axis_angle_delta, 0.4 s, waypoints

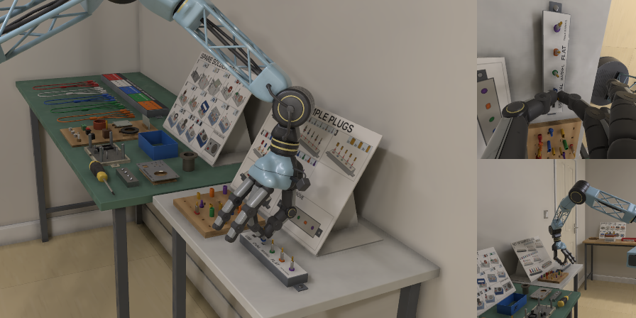R 762 -81 60, -20 -6 -98, -96 -20 21, 0, tips 0 -10 174, 30 99 175, 0 10 177, -30 100 174. Camera 367 -1213 676, 26 90 -36, 96 -27 3

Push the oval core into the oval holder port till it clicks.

position: 0.0 0.1 -0.7; rotation: 0.18 -0.98 0.07 0.1; thumb: 0.0 3.4 -2.2; index: 0.0 0.0 0.0; middle: 0.0 -5.2 -4.2; ring: 0.0 0.0 0.0
